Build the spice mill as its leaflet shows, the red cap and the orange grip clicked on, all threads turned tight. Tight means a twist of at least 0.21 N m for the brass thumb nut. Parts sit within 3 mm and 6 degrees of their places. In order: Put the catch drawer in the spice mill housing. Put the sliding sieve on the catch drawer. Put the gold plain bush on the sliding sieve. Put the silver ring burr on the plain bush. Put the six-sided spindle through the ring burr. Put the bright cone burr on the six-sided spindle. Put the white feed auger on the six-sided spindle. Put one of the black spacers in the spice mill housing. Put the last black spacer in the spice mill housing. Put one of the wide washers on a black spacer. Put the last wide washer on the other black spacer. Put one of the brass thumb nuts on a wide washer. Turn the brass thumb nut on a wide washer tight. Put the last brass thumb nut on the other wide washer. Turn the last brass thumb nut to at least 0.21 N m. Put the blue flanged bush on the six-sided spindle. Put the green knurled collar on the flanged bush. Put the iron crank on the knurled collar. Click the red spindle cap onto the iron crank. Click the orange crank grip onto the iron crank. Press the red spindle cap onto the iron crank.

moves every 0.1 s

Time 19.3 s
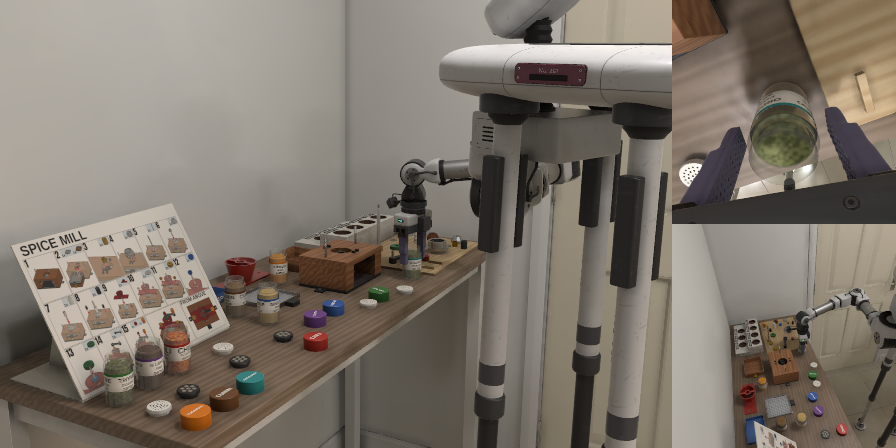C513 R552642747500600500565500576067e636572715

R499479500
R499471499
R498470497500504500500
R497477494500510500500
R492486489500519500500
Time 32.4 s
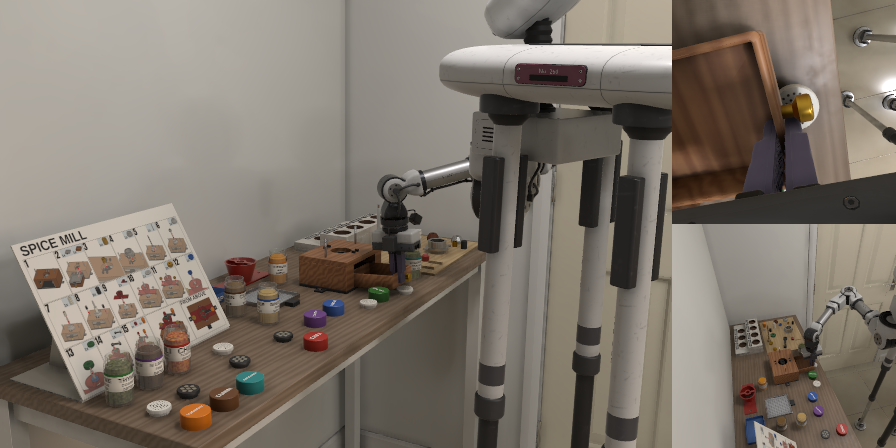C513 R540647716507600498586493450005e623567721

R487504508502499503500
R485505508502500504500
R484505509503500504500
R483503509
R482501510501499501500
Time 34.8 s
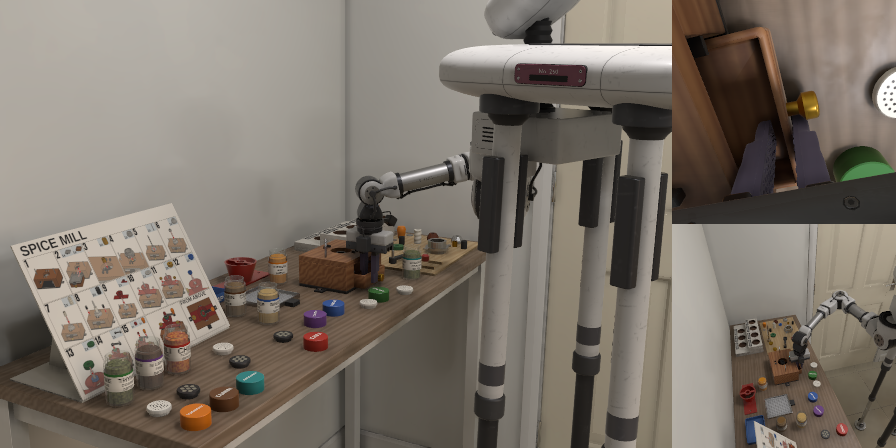C513 R523649726500600502587500451016e611571727

R502479499
R505475499
R512478499
R523487498499500500500
R529499496
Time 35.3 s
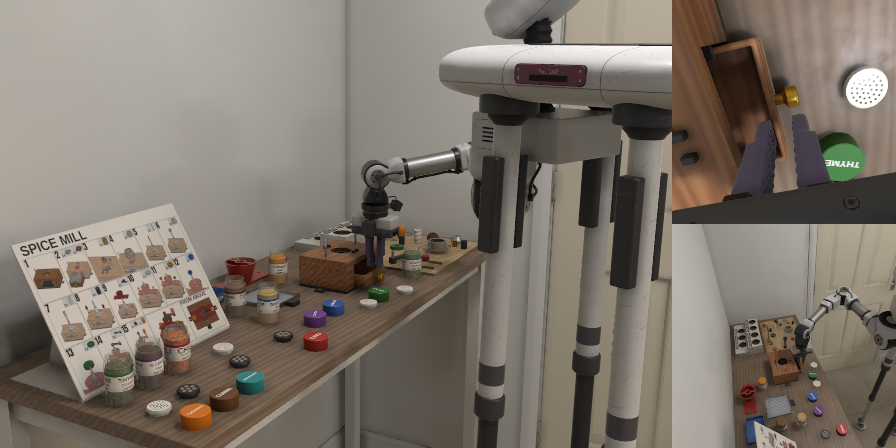C513 R528639725500600501587500451016e617565724

R528507497499501501500
R520516498
R510525499
R500526501
R493518504
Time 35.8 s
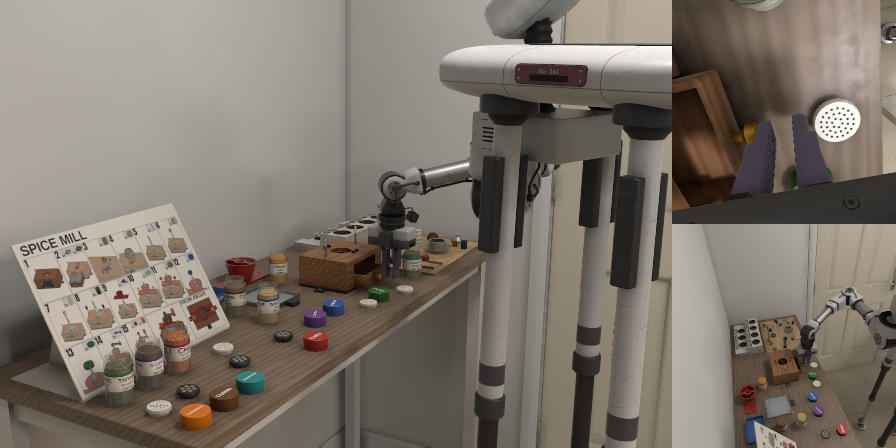C513 R536648724499600500587501450016e624569721

R490508506
R488502507
R487500507
R487500507
R489500506e491505504
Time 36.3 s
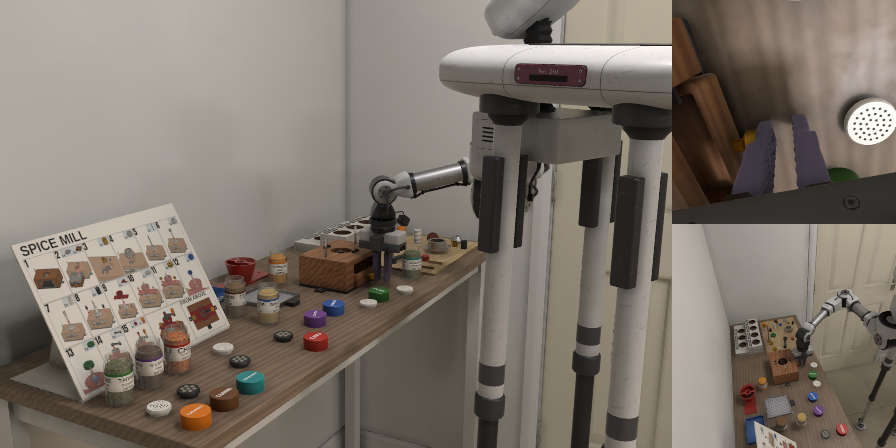C513 R531650727500600500587501450016e618571724

R492500505
R495500503
hold
hold
R502493500
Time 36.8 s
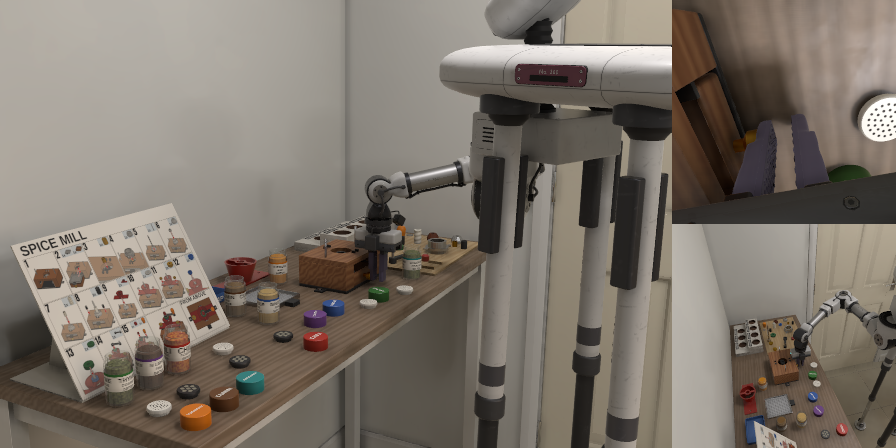C513 R529650728500600500587500450015e617572725

R506484498501500501500
R506469498
R503458498
R499452498500498500500
R495454496500495500500
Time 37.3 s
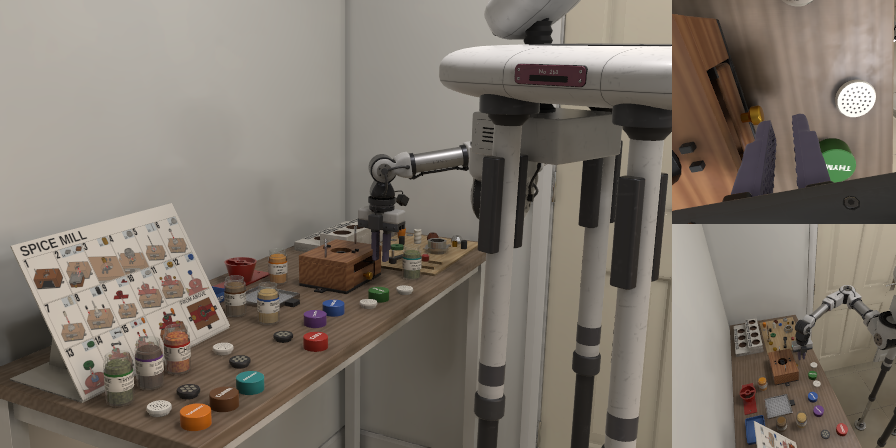C513 R530634728499600501587502451016e620563722

R485466490500487500500
R473480483500478499500
R461492475499468499500
R454497471499462500530
R451500469500459500500
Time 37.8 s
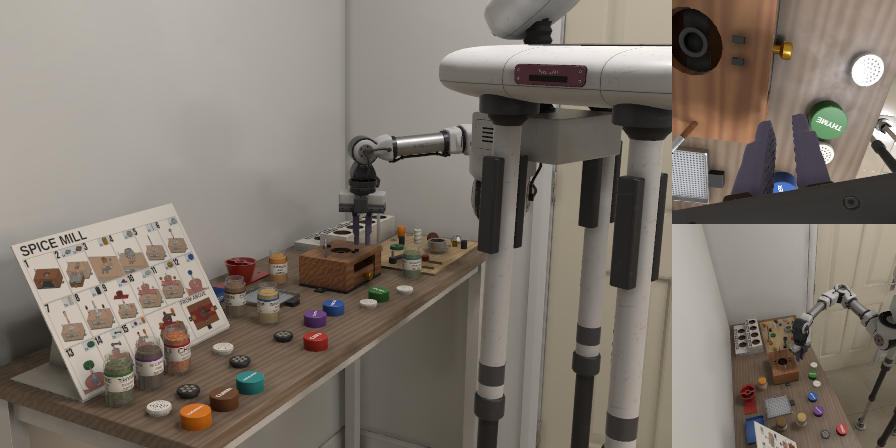C513 R515624718499600500600501491016e605560726

R450501469500459500500
R450501468500459500500
R450500468500459500500
R450500469500459501500
R452501470500460501500
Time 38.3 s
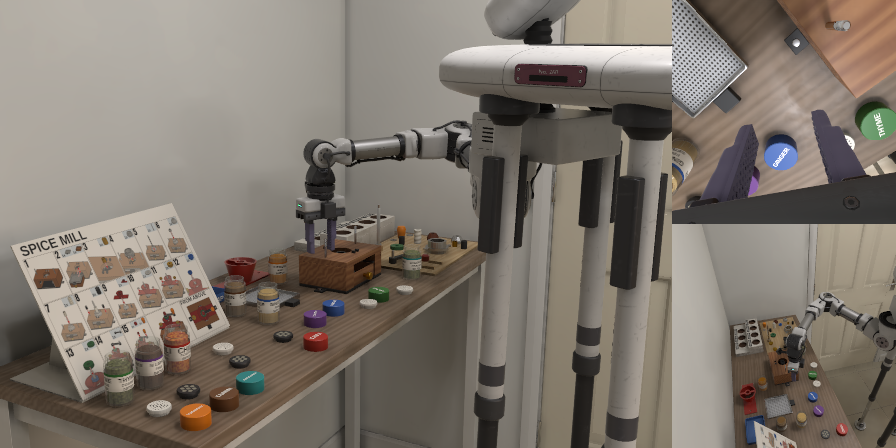C513 R490624703500600500581500559046e576562729

R458506473500465500500
R467513478500472500500
R479526487500482500500
R490535494500491501500
R497534498
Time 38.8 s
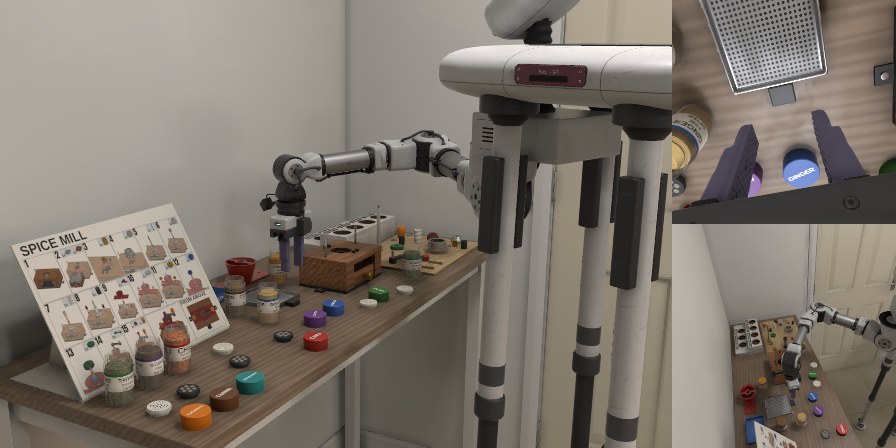C513 R475633694500600500549500587046e559569726

R499525500
R500513500
R500505500
hold
hold
R501506500
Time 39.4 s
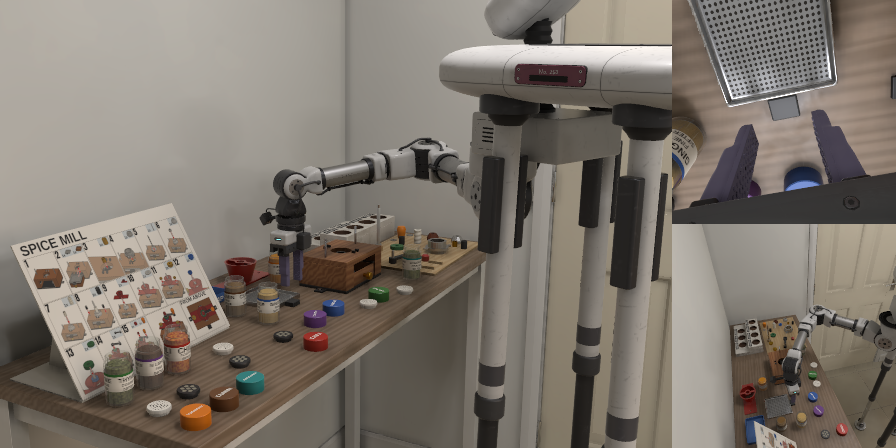C513 R475640694499600500549500587046e559572726

R501513499500501500500
R502521499
R502524499
R502521499
R501517499501501500500
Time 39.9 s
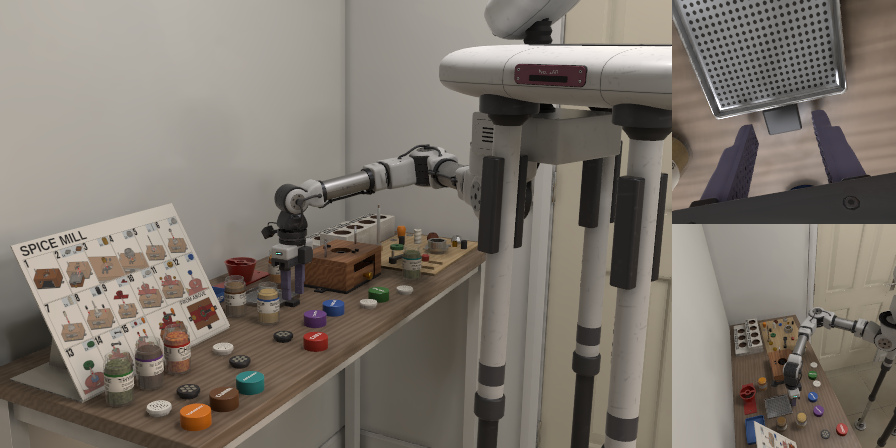C513 R476649693500600500550500587046e559577726

R500513500
R500512500
R500507500
R500503500
hold
R500501500500500500460
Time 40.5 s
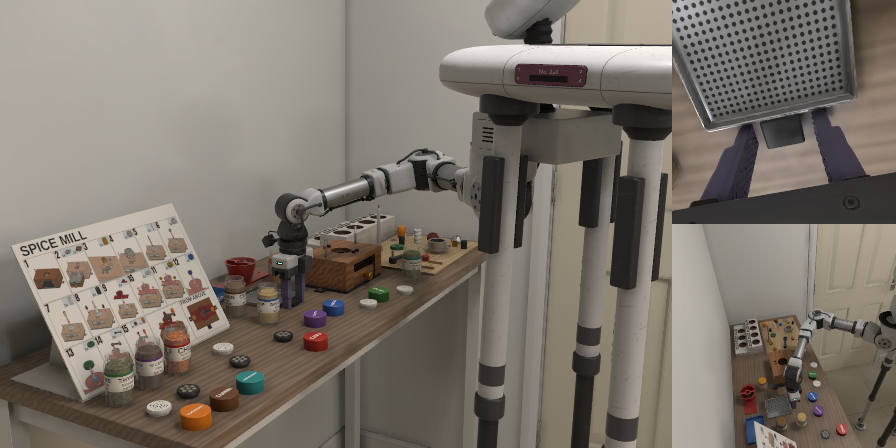C513 R476654693500600501550500586046e558578726

R500501500500500500460
R500501500500500499460
R500501500500500499461
hold
hold
R500496500
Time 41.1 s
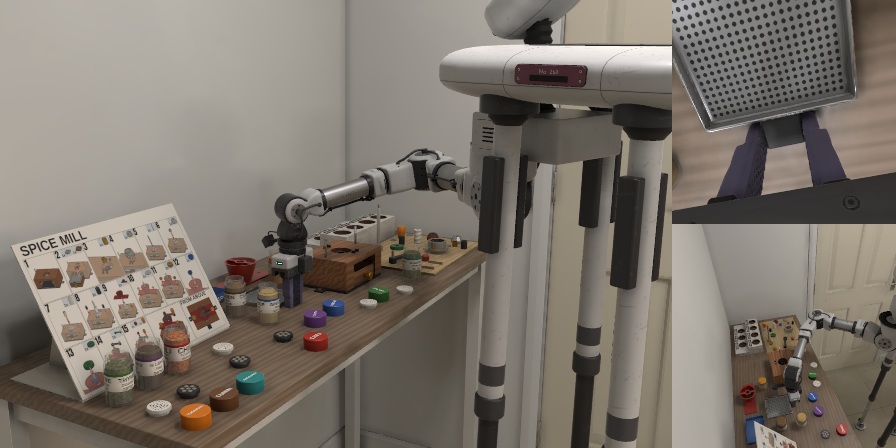C513 R476654693500600501550500586030e558578726

R500488500
R499474500
R500459501
R500449501e506477501
R501444500
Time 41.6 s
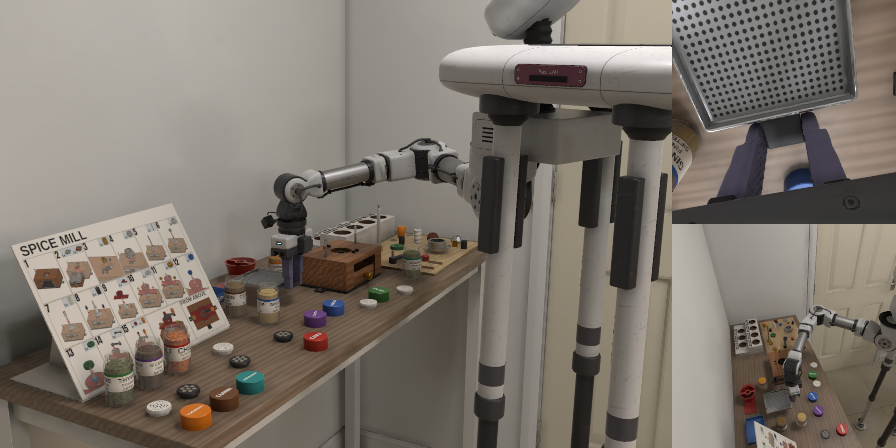C513 R476639693500600501551499586030e559571726

R508450501
R519460505500499500500
R533473510
R545482513
R553488515500499500500
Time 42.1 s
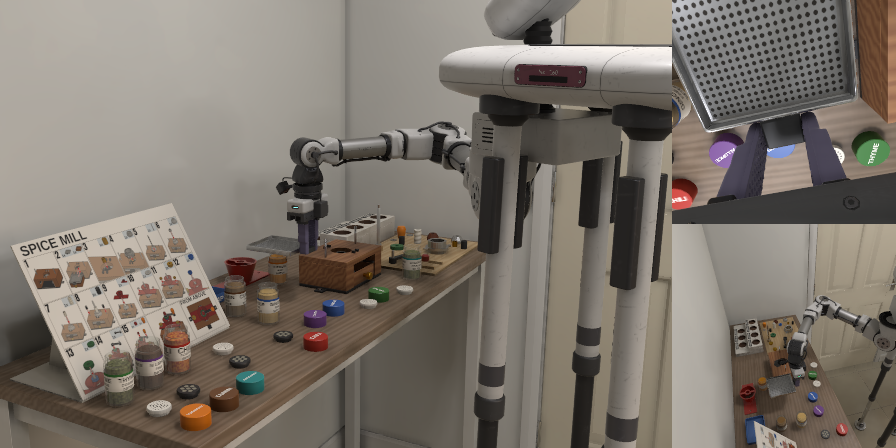C513 R488621696500600501550500587030e572562728

R556490515
R557493516500499500500
R557496516500499500500
R557499516500499500500
R557501516500499500500
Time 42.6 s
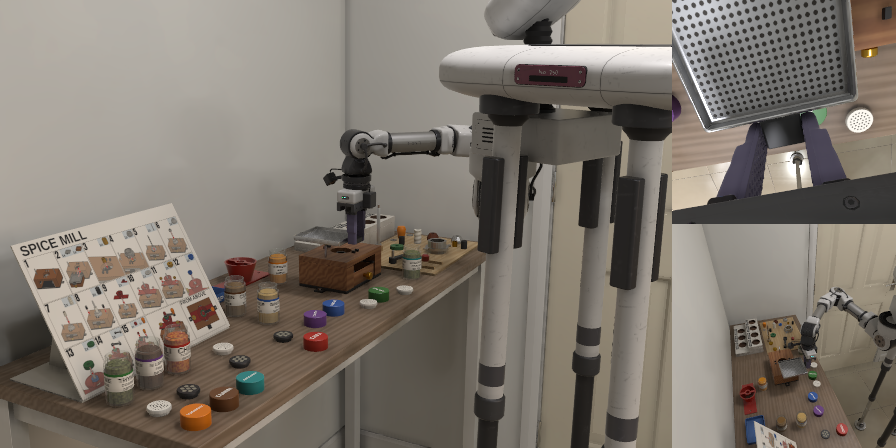C513 R516618704499600501548500588030e604562727

R557503516500499500500
R557506516
R556509515500499500500
R554511515
R547517513
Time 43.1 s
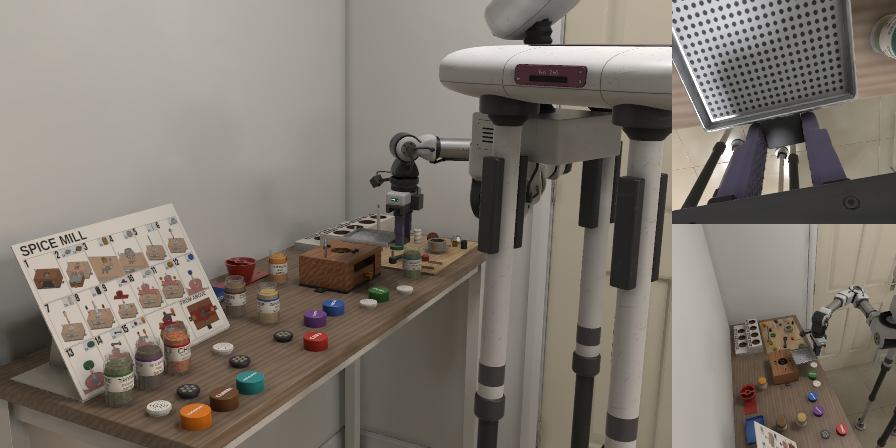C513 R545621711499600500546500589030e635568715

R535526510
R521534505500499500500
R509539503
R500535502
R493523504
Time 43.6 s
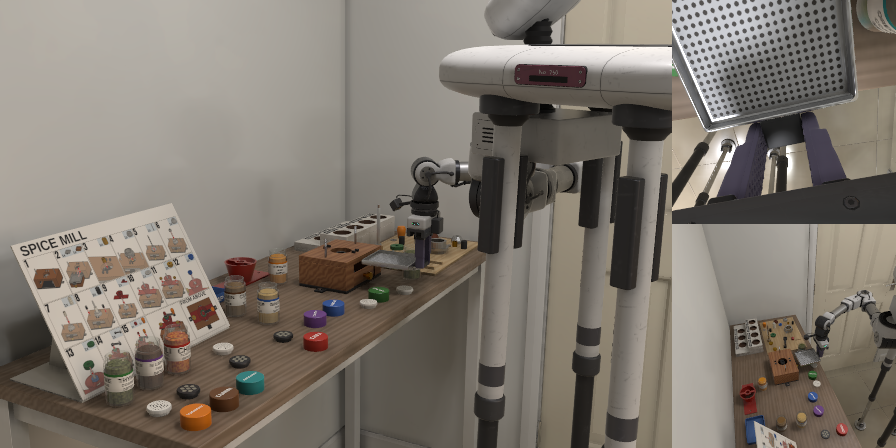C513 R555638714499600500546500589030e645577708

R492511504501500500500
hold
hold
R500499500
hold
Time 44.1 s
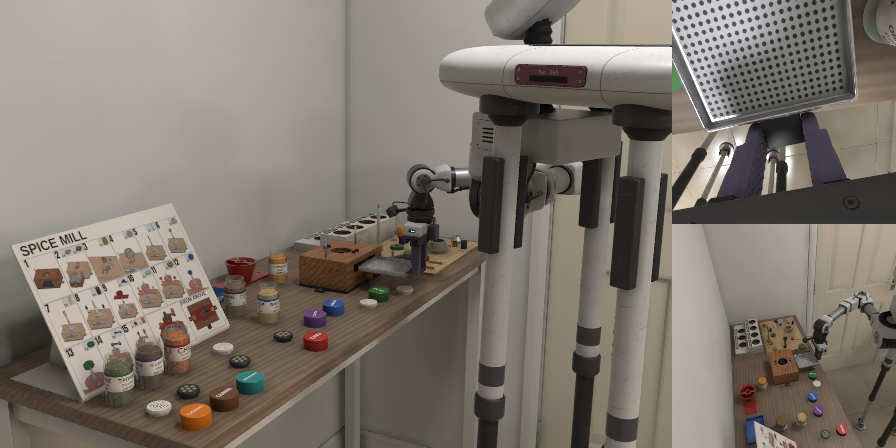C513 R553641715500600501546500589030e643578709

hold
R498499501
R497499502500500501500
R496499502
R496500502
R498500503
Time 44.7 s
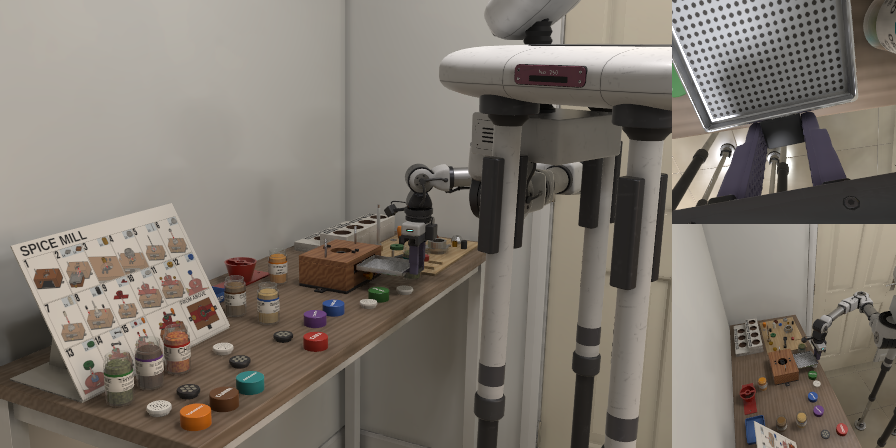C513 R552640716499600501546500589030e642578710

R500500505
R500499503501502501500
R497499499501504500500
R495499497500504500500
R494500498500503500500
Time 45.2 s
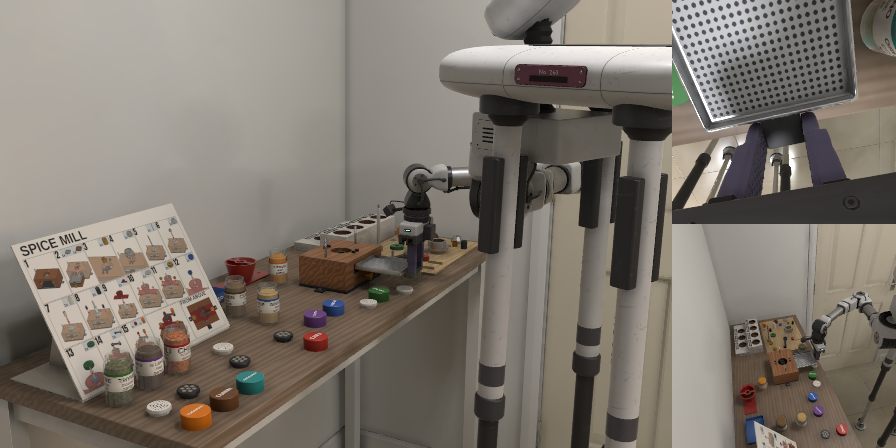C513 R551640717499600501549499587030e641578711

R495500499500502501500
hold
hold
hold
R495500503499500499500
R490500505499500498500
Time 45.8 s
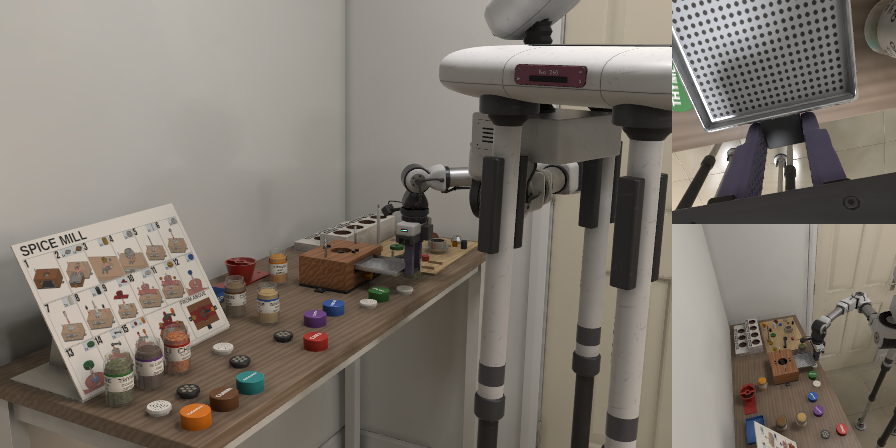C513 R549641716499600501550500586030e639578712

R487500507499500497500
R487500507499500497500
R486499508
R485499509e482503509
R483500510
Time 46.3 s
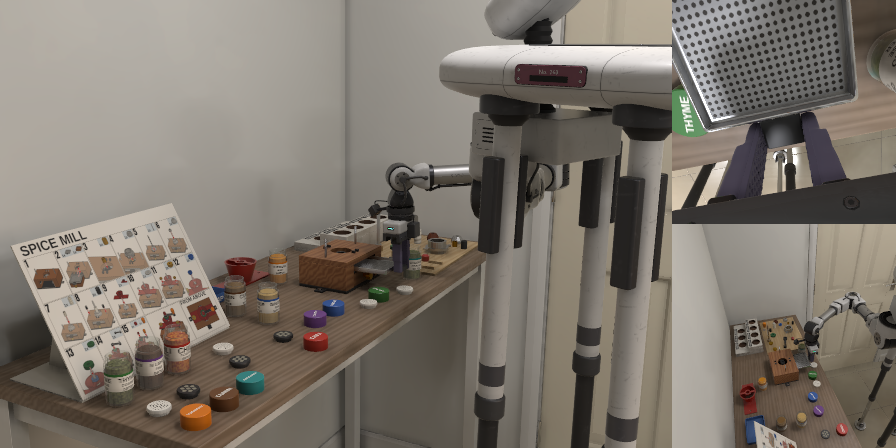C513 R542640721503600499550499586030e630578719

R482500510500500500500
R482500509
R482500510
R482500511
R481501511500500501500
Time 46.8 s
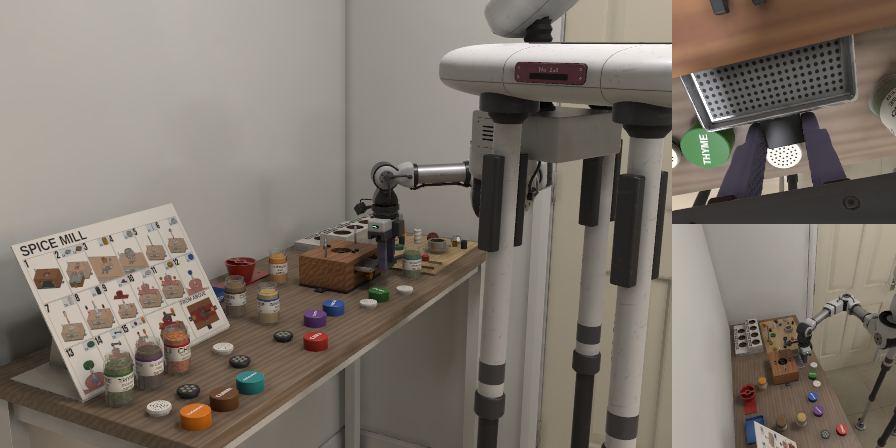C513 R533640726503600499550499586030e621578723

R481502511501500502500
R481502510
R484501509501500502500
R486500507
R490500506
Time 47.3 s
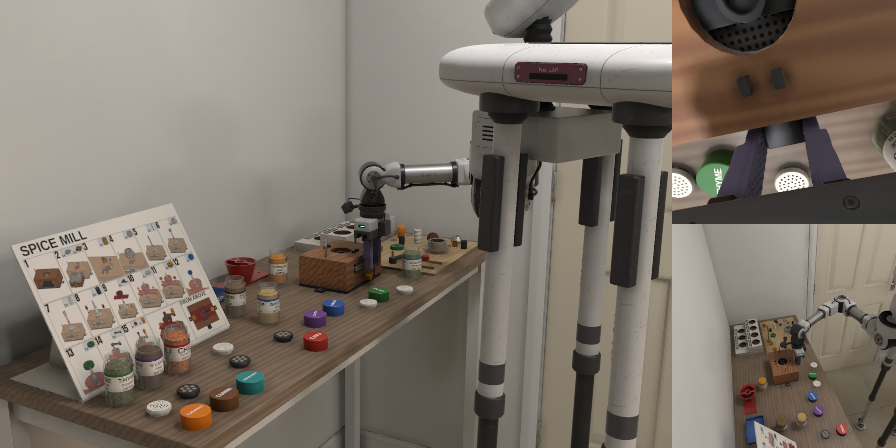C513 R524641731500600500551500586030e614579726

R493499504
hold
hold
hold
R500500500500500500500
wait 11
R500500500500500500513
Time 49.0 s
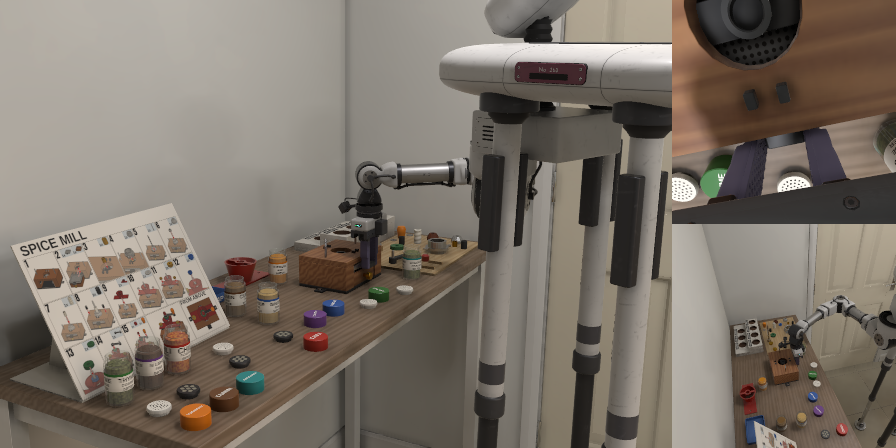C513 R523641731501600500551500586030e612579726

hold
hold
hold
R500499500
R499491501501499501500
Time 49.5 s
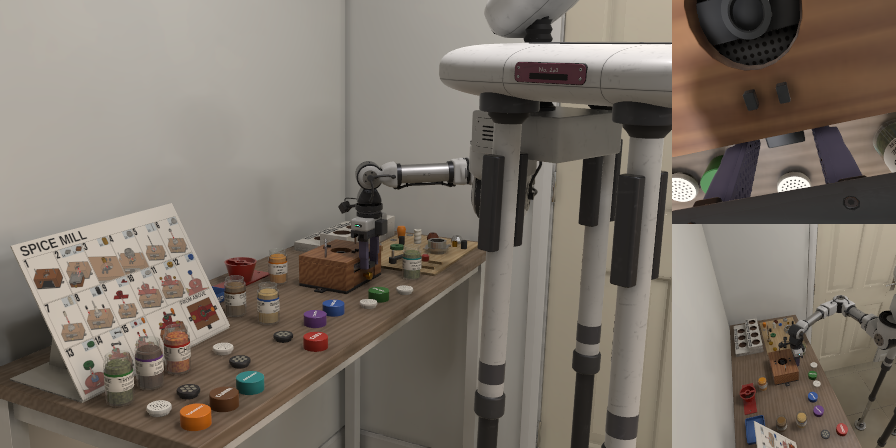C513 R523641731501600500551500586043e612579726

R498482502
R499471502
R500464501
R502455500500501500500
R505449499500503500500
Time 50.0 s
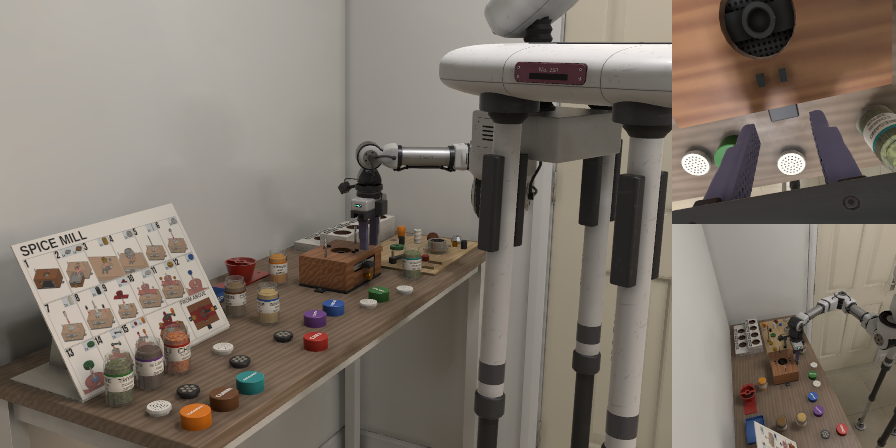C513 R523626732500600501551499586043e613571726

R514453497500507500500
R523461495500512500540
R531469493500517500540
R535471492500519500540
R537473492500520500540
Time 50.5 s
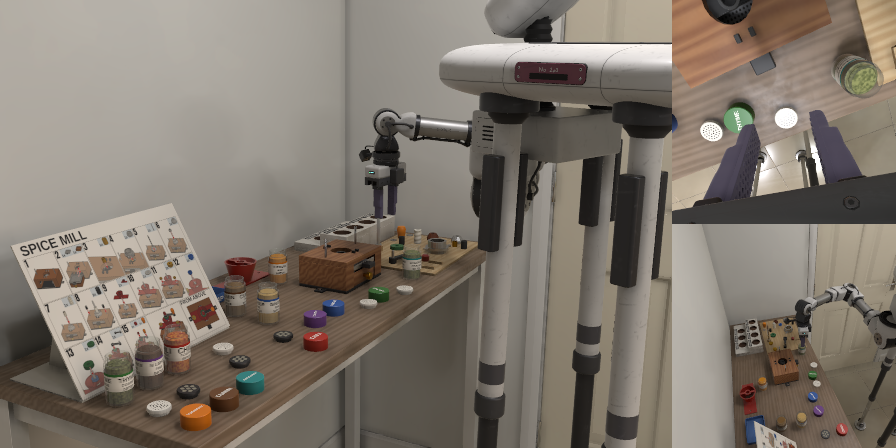C513 R535606729500600501568499573043e624561720

R537473492500520500540
R537473492499520500540e534473472
R537472491499520500539e533468468
R537472491500520500500
R537472491500520500500
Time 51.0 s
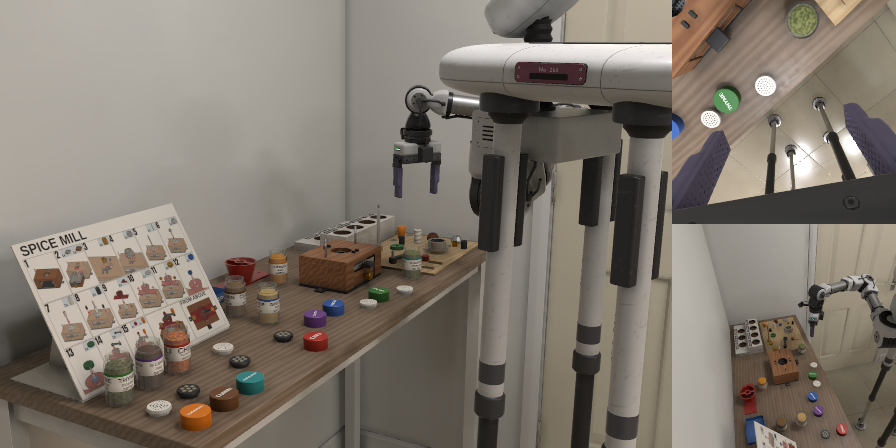C513 R553592724499600501589500545102e641549706

R535474493500519499500
R532476493500518499500
R526481494500514500500
R518487496499509500500
R509494499499505500500
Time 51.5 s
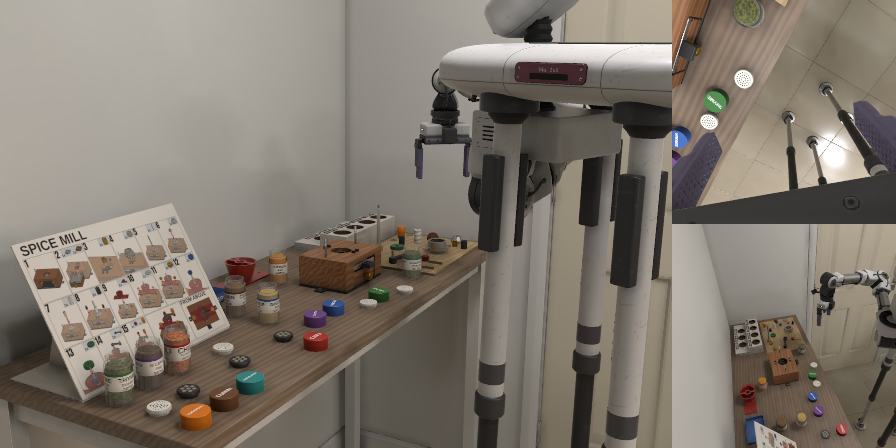C513 R568581721499600502598500519110e651545693

R503498500
hold
hold
hold
hold
R499502500
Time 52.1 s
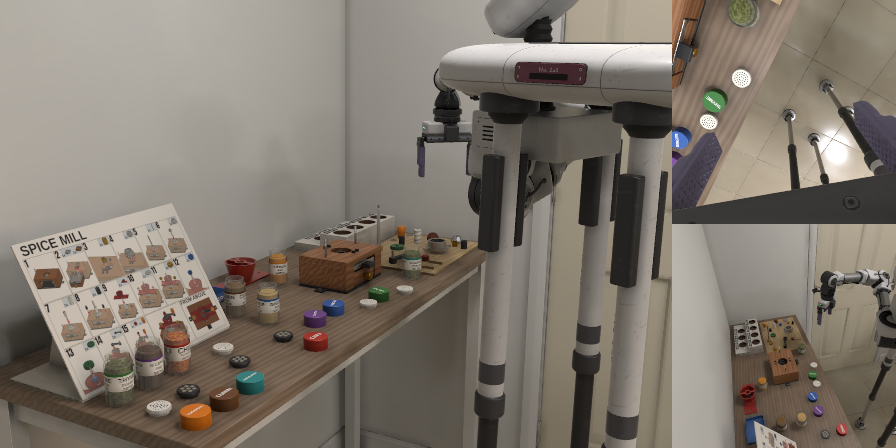C513 R569581721500600501598500517110e652545693

hold
hold
hold
B501499500
B508495500
B520487500
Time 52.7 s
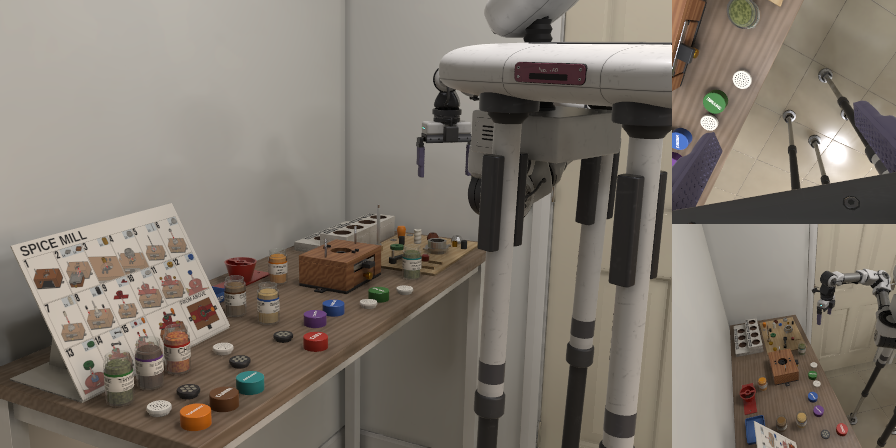C513 R568581722500600502598500517110e652545694

B533479500
B543472500
B550467500
B554464500
B554464500
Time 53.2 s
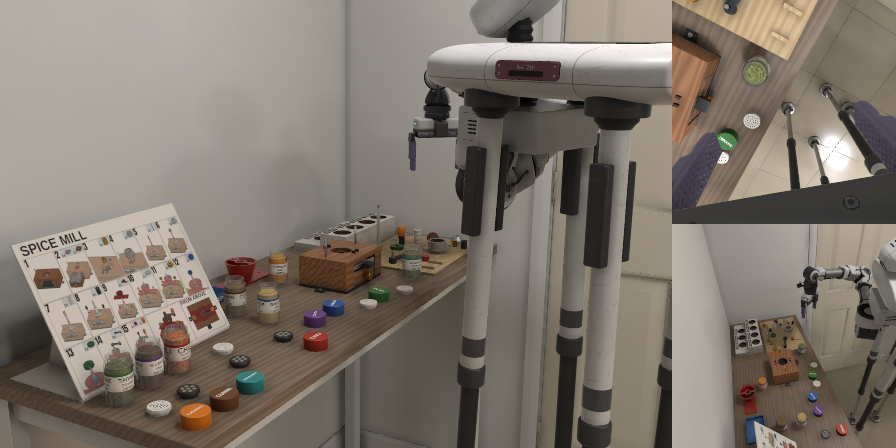C513 R566581747500600501598500517110e649545719

B551467500
B544471500
B534478500
B522485500
hold
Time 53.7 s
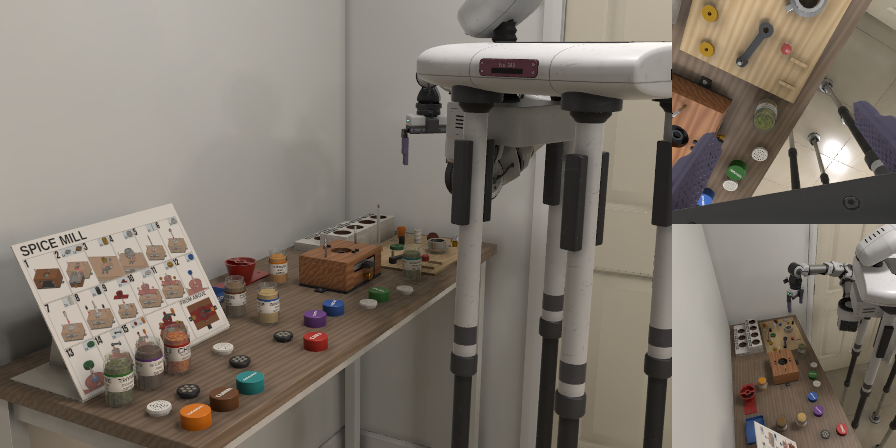C513 R563582773500600501598500517110e647545744

hold
hold
hold
hold
hold
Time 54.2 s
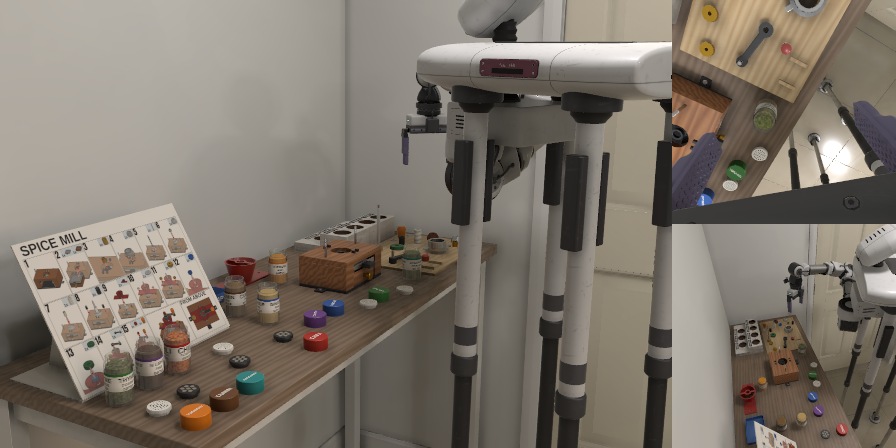C513 R564582772500600501598500517110e647545744

hold
hold
hold
R503504505500500500460
R506510510500500500460
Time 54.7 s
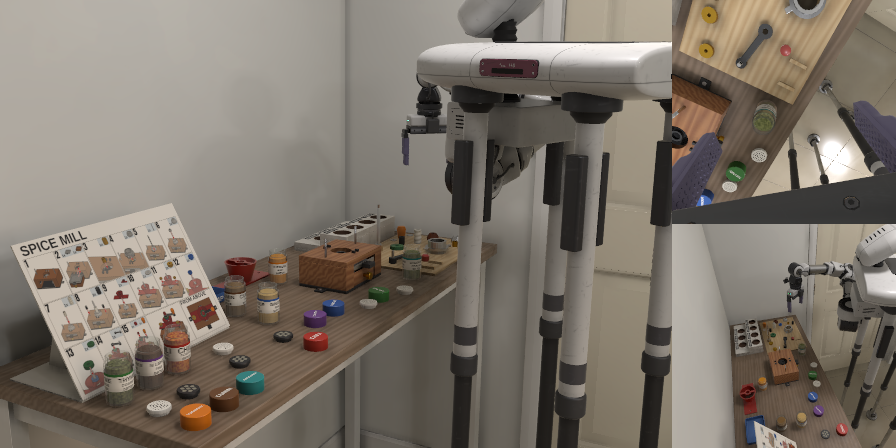C513 R564582773500600501598500517110e647545744

R510521518500500500460
R514530525500500500460
R517536530500500500460
R519539533500500500460
R519540533500500500465
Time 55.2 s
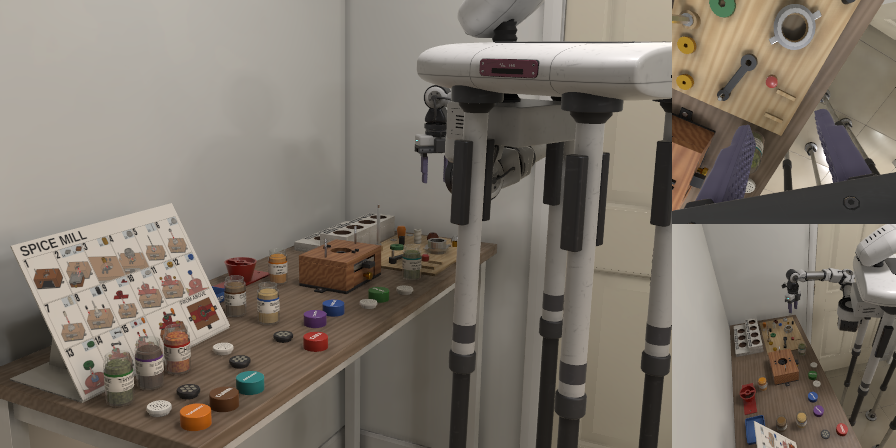C513 R572599787500600500598500517043e650556745

R519541534e506522500
R519540534
R519540534
R519540534
R519541534
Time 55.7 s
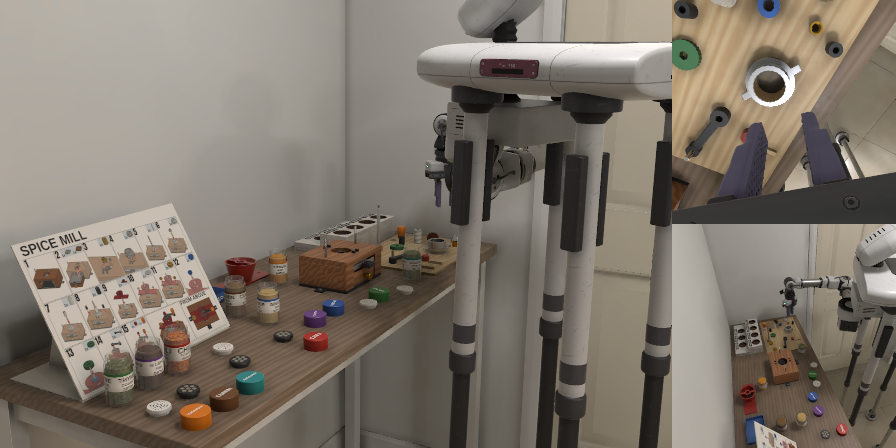C513 R582619804500600500598500518030e652567746

R519541534
R519540533
R517538531
R515536527501501500500
R510529518
